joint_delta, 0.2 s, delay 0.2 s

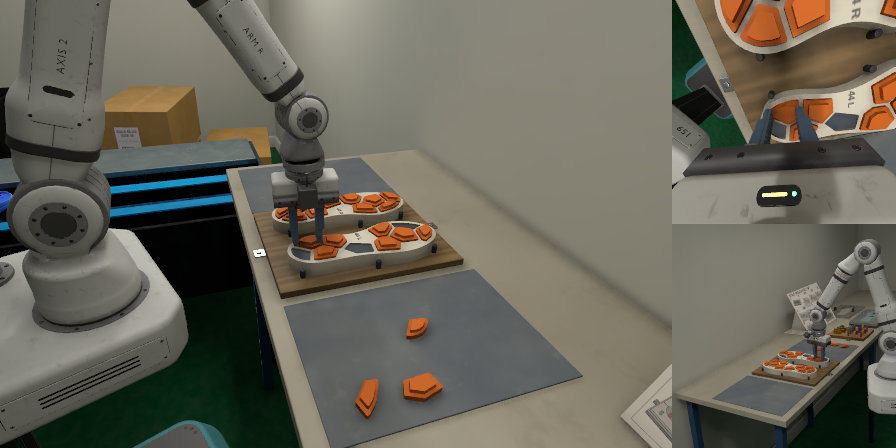R joints 15 12 135 -1 32 103, 404 -94 44, 2 -2 -100, 89 -45 2, 32. Torso joints 465. Base. Camera 27 -656 456, 54 68 -50, 79 -61 2

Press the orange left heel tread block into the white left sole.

R505536493514485483496 T499 B500500500
